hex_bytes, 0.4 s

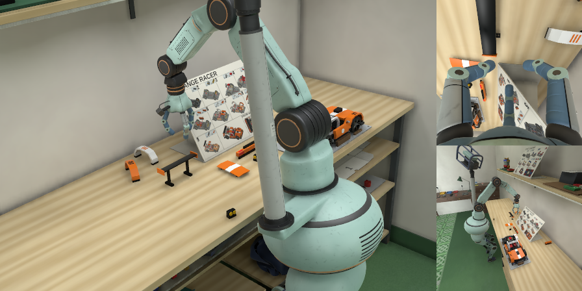R -164 784 1668, 5 100 5, -39 -3 92, 56, tips 0 -36 146, 31 18 146, -31 18 147. Base. Camera 928, -2 45 89, 100 5 0

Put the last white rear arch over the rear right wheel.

BE0A2C8D47F87FC8E29C2800800800800800800800800800800800800
